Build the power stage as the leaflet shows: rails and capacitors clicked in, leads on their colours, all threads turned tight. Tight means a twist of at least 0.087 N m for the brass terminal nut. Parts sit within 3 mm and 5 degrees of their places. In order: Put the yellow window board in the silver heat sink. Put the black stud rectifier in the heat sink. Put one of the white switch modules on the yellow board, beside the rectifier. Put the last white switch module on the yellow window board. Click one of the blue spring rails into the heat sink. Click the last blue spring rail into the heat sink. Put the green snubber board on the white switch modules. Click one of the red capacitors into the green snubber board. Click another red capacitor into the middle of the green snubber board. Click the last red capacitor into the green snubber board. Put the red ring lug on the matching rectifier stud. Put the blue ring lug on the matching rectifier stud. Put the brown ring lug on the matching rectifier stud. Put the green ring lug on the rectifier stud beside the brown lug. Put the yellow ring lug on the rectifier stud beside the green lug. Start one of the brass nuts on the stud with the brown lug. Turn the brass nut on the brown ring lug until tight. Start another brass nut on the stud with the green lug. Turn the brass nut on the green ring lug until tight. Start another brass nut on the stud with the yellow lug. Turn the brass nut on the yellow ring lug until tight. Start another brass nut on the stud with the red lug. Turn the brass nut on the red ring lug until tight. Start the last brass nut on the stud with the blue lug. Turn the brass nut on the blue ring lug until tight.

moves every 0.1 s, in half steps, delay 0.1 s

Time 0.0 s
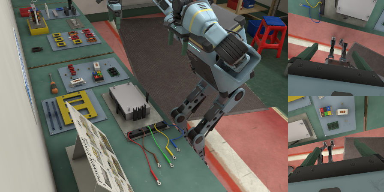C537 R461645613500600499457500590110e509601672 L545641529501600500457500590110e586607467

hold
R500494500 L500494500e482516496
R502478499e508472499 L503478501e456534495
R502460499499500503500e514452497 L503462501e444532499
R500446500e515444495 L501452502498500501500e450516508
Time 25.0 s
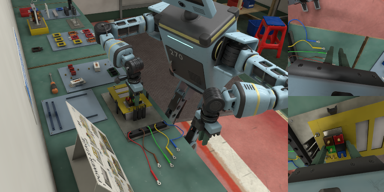C537 R493708512500600500457500590063e450643575 L567693428500600500537500407017e644633434

R489444506e492462513
R476446515
R448468534500498500500
R419496553500496500500
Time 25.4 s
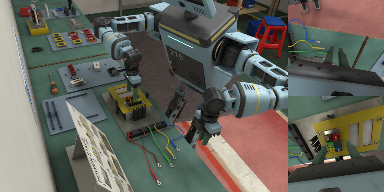C537 R485698517500600499456500590063e447636582 L567693428500600500537500407017e644633434

R400514566500494500500
R395516568500494500500e485500605
R392518571e492498603
R392516571501496502500e499502598
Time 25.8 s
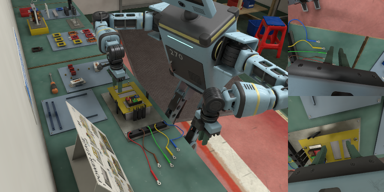C537 R464701531500600499453501588063e444637605 L567693428500600500537500407017e644633434

R392518571503494501500e504506588
R391516569502494499500e509504578
R392518571500494500500e512504568
R390516572500494500500e513502559
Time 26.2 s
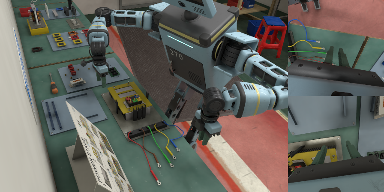C537 R441704546500600500449500586063e446638623 L567693428500600500537500407017e644633434

R392518571500494500500e511504549
R391518569501494502500e509504537
R393518568e506506523
R401512561500496500500e505504513
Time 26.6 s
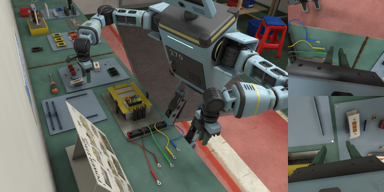C537 R414709564500600500446500584063e448639631 L567693428500600500537500407017e644633434

R426510548500496500500
R454508532
R477502513501498502500
hold
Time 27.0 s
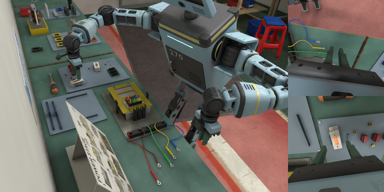C537 R405710570500600500444500583063e448640632 L567693428500600500537500407017e644633434

hold
R502500499
R502502499500500500486
R502514499
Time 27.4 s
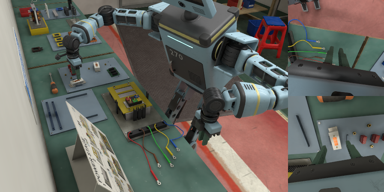C537 R405710570500600500444500583060e448640632 L567693428500600500537500407017e644633434

R501528497
R501538497
R499540498
R500534500
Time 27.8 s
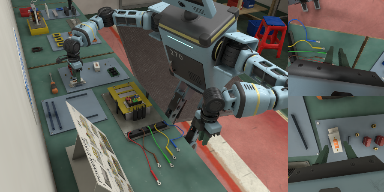C537 R405718569500600500444500583049e448642630 L567693428500600500537500407017e644633434

R500528500
R500516500
hold
hold
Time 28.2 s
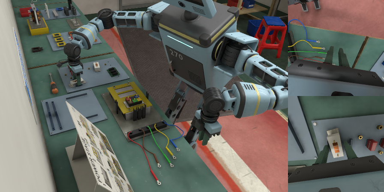C537 R405721569500600500444500583049e448644630 L567693428500600500537500407017e644633434

R500500500500500500460
R500500500500500500460
R500500500500500500460
R500500500500500500466
R500496500
